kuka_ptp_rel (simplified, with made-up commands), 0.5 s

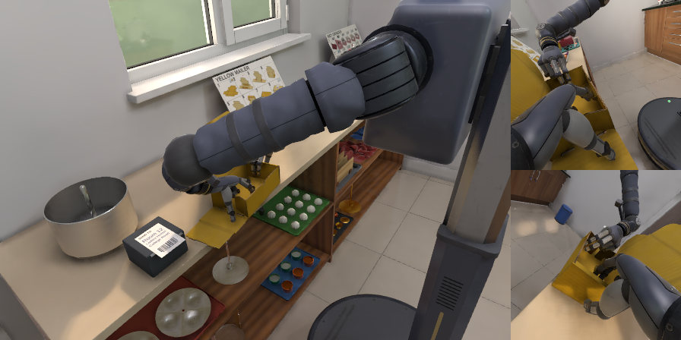R joints 39 19 -48 58 100 -69 -93, 523 -44 823, 0 35 -94, -16 92 35, 42, tips 15 19 124, 23 75 125, 6 75 125, -10 40 65, -21 39 59. L joints 63 35 -104 63 -33 59 93, 452 133 815, -36 -22 -90, -6 97 -21, 96, tips 15 12 123, 23 -97 126, 6 -106 125, -10 -40 66, -24 -38 60. Torso joints 776. Base. Camera -120 715 1433, 56 -64 -52, -78 -62 -8

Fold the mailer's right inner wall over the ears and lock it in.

R: PTP_REL {A1 0.29, A2 0.43, A3 -0.33, A4 0.86, A5 -0.69, A6 0.13, A7 1.26}
R: GRIP(41.2)
R: SET_ring({ring_x -0.3, ring_y -1.1, ring_z -1.0})
L: PTP_REL {A1 0.02, A2 -0.04, A3 -0.02, A4 0.03, A5 -0.03, A6 -0.06, A7 0.07}
L: SET_index({index_x 1.0, index_y 0.0, index_z 0.4})
